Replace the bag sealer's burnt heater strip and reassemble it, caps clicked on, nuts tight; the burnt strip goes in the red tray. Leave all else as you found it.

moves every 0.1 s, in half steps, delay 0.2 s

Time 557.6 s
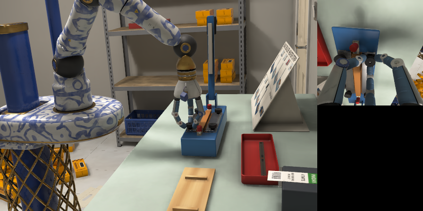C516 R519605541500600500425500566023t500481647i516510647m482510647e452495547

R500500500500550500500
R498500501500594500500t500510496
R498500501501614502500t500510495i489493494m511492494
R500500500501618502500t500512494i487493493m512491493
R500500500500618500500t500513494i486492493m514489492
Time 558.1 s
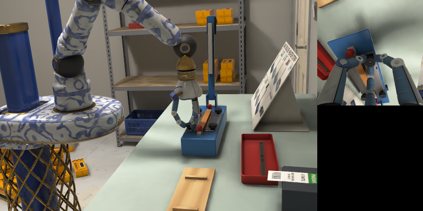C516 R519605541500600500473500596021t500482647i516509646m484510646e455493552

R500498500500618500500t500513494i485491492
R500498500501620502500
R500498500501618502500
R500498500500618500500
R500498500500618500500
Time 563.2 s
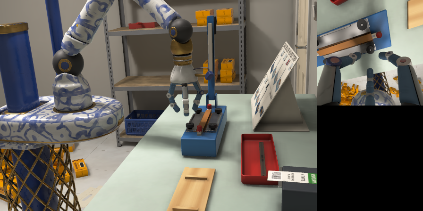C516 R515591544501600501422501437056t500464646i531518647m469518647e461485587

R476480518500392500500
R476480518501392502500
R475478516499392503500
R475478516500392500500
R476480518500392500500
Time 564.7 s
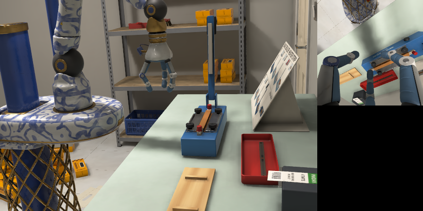C516 R497576557500600500597500526060t500462646i533519647m467519647e433474585

R500500500500500500500
hold
hold
hold
hold
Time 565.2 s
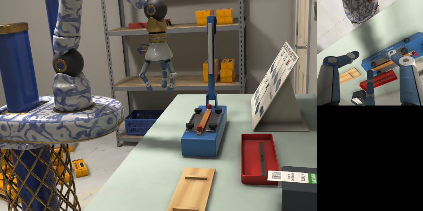C516 R498576557500600500597500526060t500462646i533519647m467519647e433474585

hold
hold
hold
hold
hold
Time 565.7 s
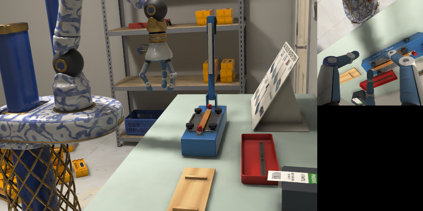C516 R498576557500600500597500526060t500462646i533519647m467519647e433474585

done
